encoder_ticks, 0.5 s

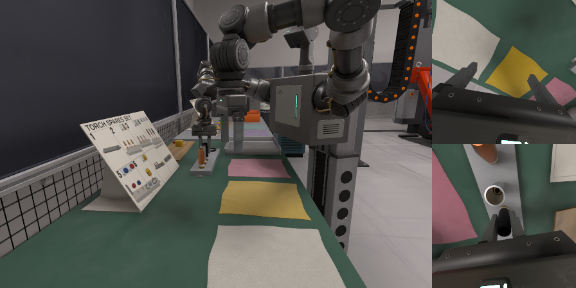R joints 112 14 -114 107 -65 15 -69, 488 -106 72, 0 1 -100, 95 -32 -1, 25. L joints -40 139 44 101 -74 33 140, 504 384 216, 0 0 -100, 0 -100 0, 110. Torso joints 675. Base. Camera 667 945 349, -21 -95 -23, -97 22 -3
3323,2206,747,3270,1305,2220,1263,25,1588,3634,2553,3199,1202,2423,3643,110,675,0,0,2048

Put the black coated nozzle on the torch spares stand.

3323,2205,747,3269,1305,2220,1262,38,1588,3634,2553,3199,1202,2424,3643,110,675,0,0,2048
